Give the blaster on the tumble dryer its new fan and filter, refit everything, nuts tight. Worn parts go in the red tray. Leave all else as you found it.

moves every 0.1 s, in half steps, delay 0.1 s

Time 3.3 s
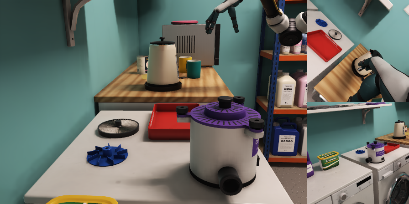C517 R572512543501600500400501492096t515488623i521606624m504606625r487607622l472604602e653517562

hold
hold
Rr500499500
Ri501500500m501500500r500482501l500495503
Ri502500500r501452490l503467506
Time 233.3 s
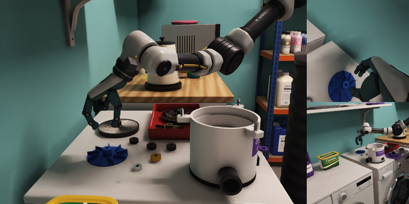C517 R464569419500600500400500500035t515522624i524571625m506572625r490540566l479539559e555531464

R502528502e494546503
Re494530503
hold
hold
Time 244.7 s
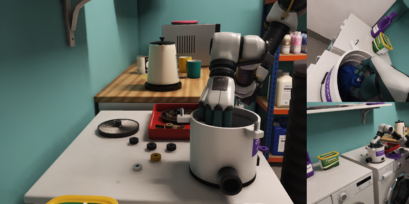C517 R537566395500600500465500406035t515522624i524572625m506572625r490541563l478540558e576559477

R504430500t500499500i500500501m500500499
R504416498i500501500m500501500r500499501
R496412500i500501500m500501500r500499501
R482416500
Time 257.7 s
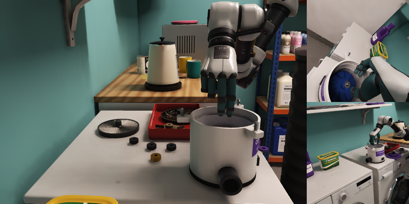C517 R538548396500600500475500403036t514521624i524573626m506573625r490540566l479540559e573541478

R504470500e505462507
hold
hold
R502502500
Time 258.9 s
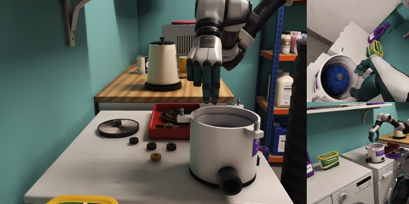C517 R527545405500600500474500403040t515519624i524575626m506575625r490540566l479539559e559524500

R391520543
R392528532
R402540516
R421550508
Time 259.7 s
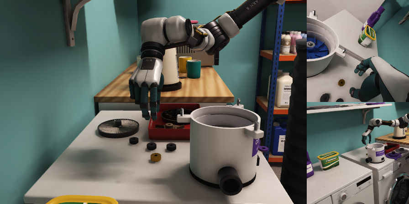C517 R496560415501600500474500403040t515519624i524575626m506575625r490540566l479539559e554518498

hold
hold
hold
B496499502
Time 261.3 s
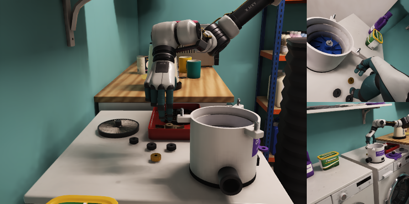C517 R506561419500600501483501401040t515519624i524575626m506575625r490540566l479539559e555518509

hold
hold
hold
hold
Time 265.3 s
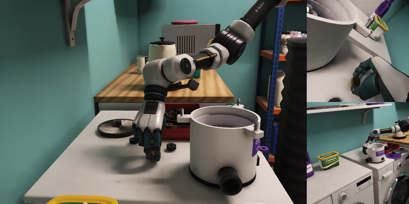C517 R498584411500600500474500404021t515527624i524562626m506563625r490540559l479540554e563524486

R506404501t502514497m500495498r500501498l500501498
R512392499t503515496i498491497m500494497
R519384496t503516496i498490497r500501498l500501499
R527382495500498498500r499501499l500501499
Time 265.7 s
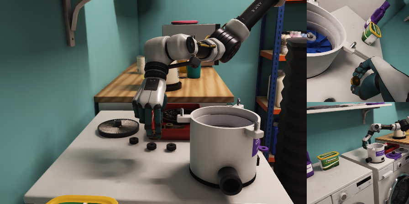C517 R499565411499600500474500404020t515527624i524561626m506563625r490541557l478541552e559522492

R535388491500490498500r499501499
R543396488500478500500
R552410483500468500500
R558426482500462500500i498493498r500501499
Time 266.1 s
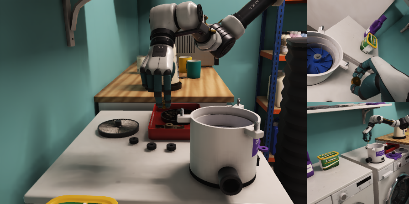C517 R507545408499600500485500401020t516527624i524559626m506564625r490542556l478542551e556518494

R562444480500460498500
R564458478500460500500
R575470473500462500500
R588480468500466500500
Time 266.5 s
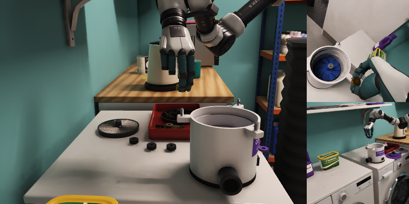C517 R519537404499600500511500401020t516527624i524560626m506564625r490543556l478542551e556517489

R594492465500476498500
R590506463500486498500
R573518469
R550526479t500515496i499492497
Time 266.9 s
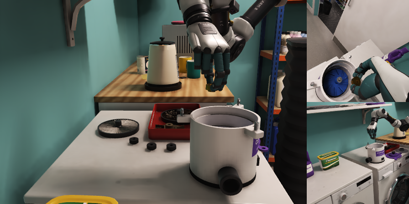C517 R535538397500600500523500403020t516527624i524560626m506564625r490543556l478542551e564523481

R527530491
R510530497
R504522500
hold
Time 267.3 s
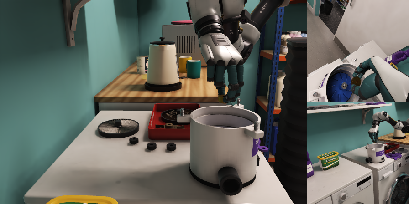C517 R538544396500600500523500403020t516527624i524559625m506564625r490543556l478542551e568527481

R504500500
hold
hold
R504516502
R506536503
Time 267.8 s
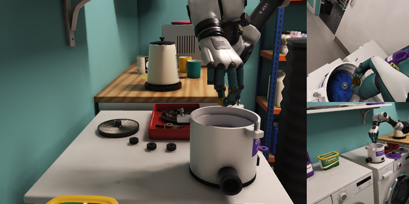C517 R538545395500600500523500403020t515527624i524559625m506564625r490543556l478542551e568527481

R506548503
R504542500
R502536500
R504528500
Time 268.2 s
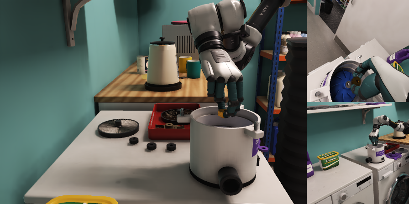C517 R539554396500600500523500403020t515527624i524559625m506564625r490543556l478542551e571530482

R504514500
hold
R502496502
R502496502
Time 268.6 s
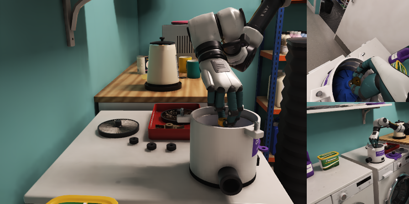C517 R539557396500600500523500403020t515527624i524559625m506564625r490543556l478542551e572530483

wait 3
R502500500
R502504500
R502508500
R504508500
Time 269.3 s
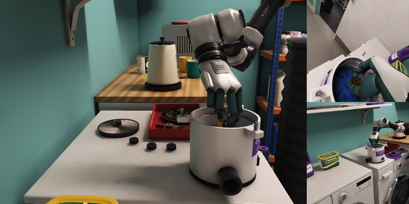C517 R538558395500600500523500403020t515527624i524559625m506564625r490543556l478542551e572531483

R504510500
R502508500
R502508502
R502506502
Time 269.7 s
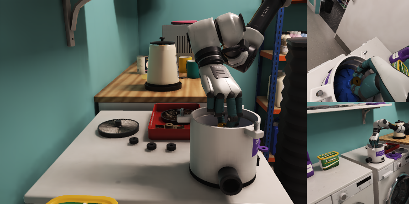C517 R539561395500600500523500403020t516527625i525559625m506564625r490543556l478542551e573531483

R502496500
hold
R502496500
hold
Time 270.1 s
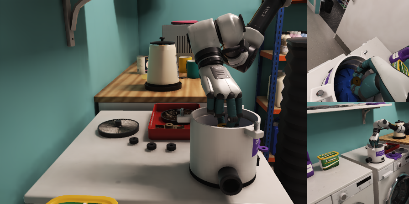C517 R539561395500600500523500403020t516527624i525559625m506564625r490543556l478542551e573531483

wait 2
R502496500500502502500
R500496502500512502500t502516496m500494499
R498496502500522502500
R498496502500528500500
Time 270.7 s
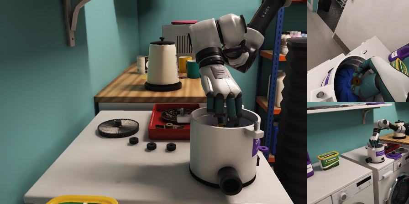C517 R538560396500600500516500401020t516527624i525560626m507564626r490543556l478542551e574532484

R498498502500534500500
R498498502500562500500t501515496i497491497
R498498502502594502500
R500498502502616502500
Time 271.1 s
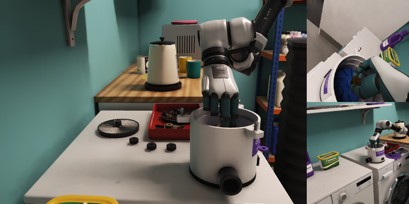C517 R538560395500600500478500402020t517528625i524561626m507564626r490543556l478542551e581537484

R500498502502620502500
R500498504500620500500
R500498504500622500500
R501498506502620502500
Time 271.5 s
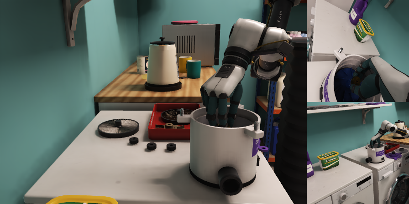C517 R538560395501600499415500447020t517528625i524561626m507564626r490543556l478542551e598540473

R502498504502620502500
R504498504502620500500
R504498504502616500500t499514496m500493497
R504498504502600500500
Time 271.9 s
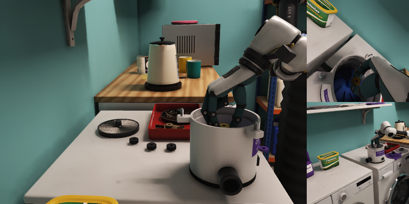C517 R537561395500600499403500523020t517528625i524561626m507564626r490543556l478542551e602532457

R506498505502574500500t499511497i498493497m500495498
R506498505500544500500t500504499i500498499m500498499
R506498505500514498500t501499500i500501500m500501500
R506498505500472498500t501497500i500503500m500503500
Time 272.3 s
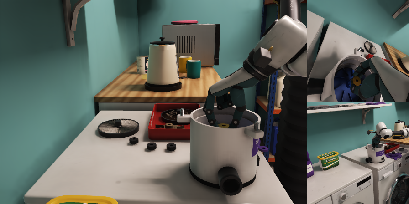C517 R537561395498600500416499554022t517527625i525562626m507566626r490543556l478542551e600526450

R504498504502436498500t500495500i499505500m500505500
R504498504502402498500t499491500i500512500m500509500r500500503l500498504
R502498502500384498500t498495500i499512499m500506500r500499504l500499503
R502498500500376500500t498498500i500506500r500498507l501498506
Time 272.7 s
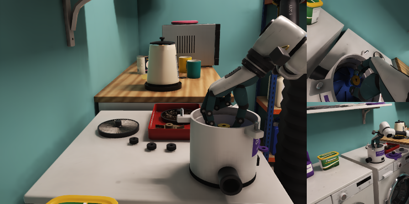C517 R538561396500600501400500502039t516519625i524573626m507574626r490542558l478540554e602535461

R502496500500376502500t499501500i499500500m499500500r500499504l501499504
R502496500500374502500i500498500r500500504l500500503
R502496500498374500500m500499500r500500502l500500502
R502496500498376498500r500500502
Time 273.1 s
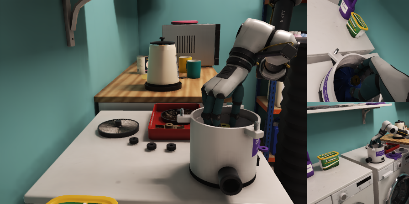C517 R538561396499600501430500428038t515520625i524573625m506574626r490541564l478539558e594540477

R502494500500378498500r500500502
R502494500500378498500l501500501
R504496500500376498500t500505500i500495500m500495500r500499501
R502496500500378498500m500494500
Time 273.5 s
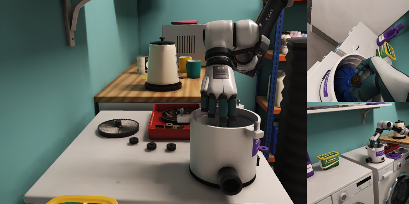C517 R538561396499600501504501400036t515521625i524572625m507572626r490541566l479539559e576534484

R502494500500380498500t500505500i500495500m500494500
R502492500498390498500t500505500i500495500m500494500
R502492500498404498500t499505500i500495500m500494500
R504494500500436498500t499502500i500495500m500499500
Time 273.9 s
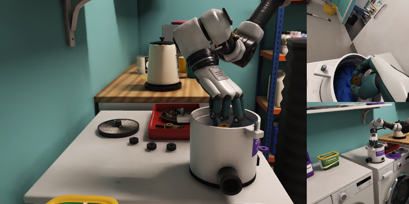C517 R538561396499600500569501428023t516527625i524566626m507565626r490540566l479539560e568523472

R504494502500468498500t500503499i500499500m500498499
Rt500509498i499497499m500496498r500500499l500500499
Rt501512497i499496499m500494498r500500497l500500497
R504496502
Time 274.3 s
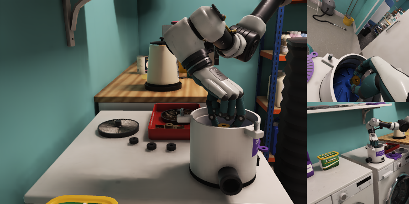C517 R538561396500600500579500439022t515528625i523565626m507564626r490540565l479539558e568520468

R504496500500512502500t501512497i500494498m499493497r500500497l501500497
R504496500500540502500t501513497m499492497r500500497
R504496502500574500500t501511497i499495498m500493497l501501498
R504496502500600500500i499496499m500494498r500500497l500501498
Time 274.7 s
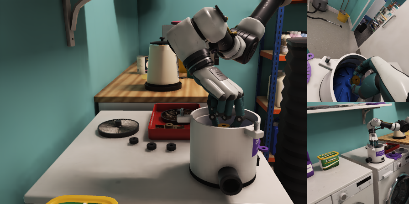C517 R538561396499600500563501422021t515528625i524564625m506564625r490540561l479539555e569524474

R504496502500614500500t502513497l500500498
R504496500500620500500t503514496i499494498m500492497r500501497l500500498
R504496500498624500500t503515496i499493498m500491497l500501498
R504496500498624502500
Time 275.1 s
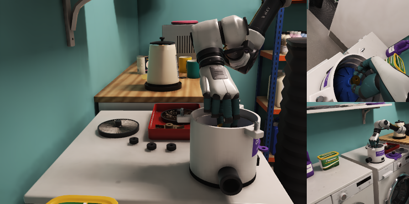C517 R538561396500600501490501400021t515529624i524564625m506564626r490541558l479540552e578535484

R504496500500622502500r500501499l500501499
R504496500500624502500l500501499
R504496500502624502500r499501499
R504496500502626502500
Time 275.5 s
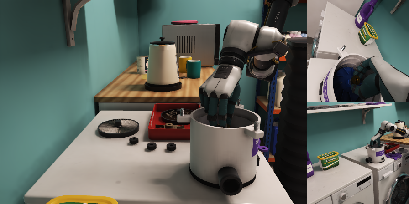C517 R538561396500600499422500438021t515529624i524564625m506564626r490542557l478542551e596540476

R502496498502628500500
R502496498500628500500t503515496r500501499
R502496500502624502500
R502496500502610502500
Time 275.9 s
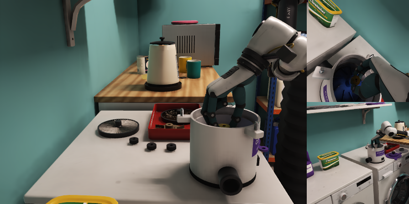C517 R538561396500600499401500516021t515528624i524564625m506563626r490542556l478542551e602533459

R502496500502590502500t502511497i499495499m500494498
R502496500502554500500t500503500i500499500m500498500
R502496500502518500500t500499500i500502500m500501500
R502496500502472498500t501497500i500504500m500504500
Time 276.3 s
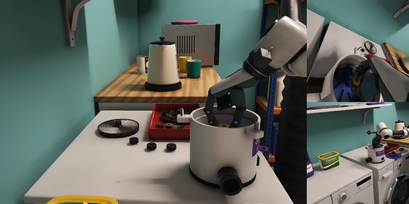C517 R538561396499600500416499554023t514527625i524565625m506564626r490543556l478542551e600526450

R504496500500432500500t501495500i500506500m500507500r500500501
R504496502500400500500t501493499i500507500m500510499r500499502l500499501
R504496502500384500500t500496500m500506499r500498506l501498505
R502496502500378500500r500499504l500499504
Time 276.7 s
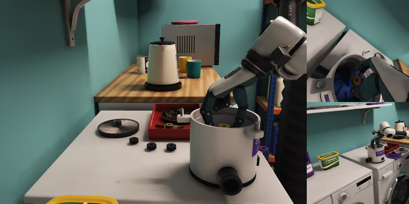C517 R538561396500600500400500500038t515520624i524572625m506574625r490541559l478541553e602535462

R502496500500376502500m500499500l501498504
R502496500500374502500r500500502l500499504
R502496500500376500500l501499504
R504496500500378500500r500500502l500500502
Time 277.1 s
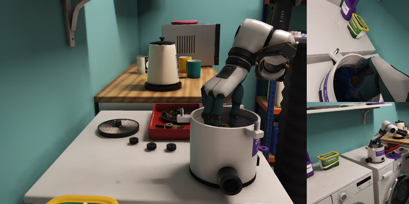C517 R538561396499600500432500427038t515520625i524573625m506573625r490541563l478539558e593540477

R504498502500378500500r500500502l500500501
R504496500500376498500r500500502
R502496502502376498500t500506500i499495500m500495500r500499503
R500496500500378498500
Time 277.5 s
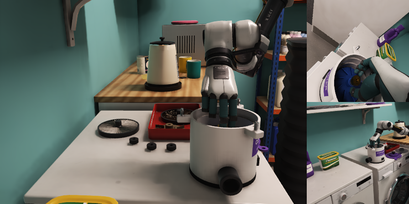C517 R538561396498600501507501400035t515522625i524572625m506572625r490540565l478539559e576533484

R500496500500380498500t500506500i500495500m500495500r500500501
R502494500500390496500t500505500i500495500m500495500
R502494500500408498500t500505500i500495500m500495500
R504494500500440498500t500500499i500495500m500495500
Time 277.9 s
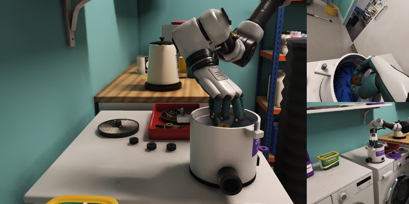C517 R538561396499600500571501429023t516527625i524566626m506565625r490540566l478539559e568522471

Rt500503499i500499500m500499500
Rt499510498i499497499m500498499r500500499l501500499
Rt500516496i499495498m500496498r500500497l501501497
R504496502t500517495i499493498m500494497
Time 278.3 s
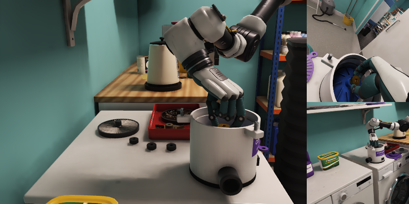C517 R538561396500600500579500438021t515528625i524565626m506565626r490540565l479539558e568520468

R504496500500514500500i499492498m500493497r500500497l501500497
R504496500500542500500t501515496r500500497l500500498
R504496502500574502500r500500497l500500498
R504496502500600502500r500500497l500500498
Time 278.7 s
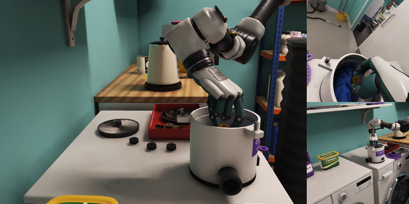C517 R538561396500600501561501421021t515529624i524564625m507564625r490540561l479540555e569524474

R504496502500614500500
R504496500498622500500r500501497l500501498
R504496500498624500500
R504496500498624502500
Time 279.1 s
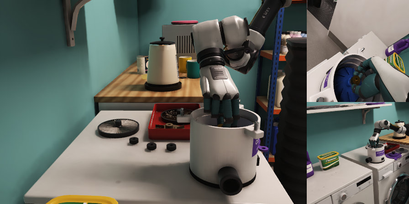C517 R538561396500600500489500401021t514529624i524564625m507565625r490541558l478540552e578535485

R502496500500624502500t504516496m499492497r500501499l500501499
R502496500502624502500
R502496500502626500500
R502498498502626502500r499501499l500501499
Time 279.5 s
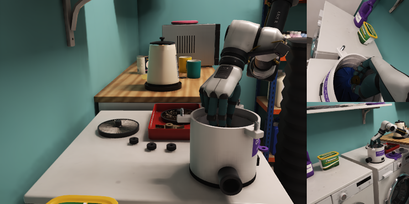C517 R538561396501600500420500440021t515529625i524565626m506565625r490542557l478541551e596540475

R502498500502626502500
R502496500502628502500
R502496500502624500500
R502496500502610500500
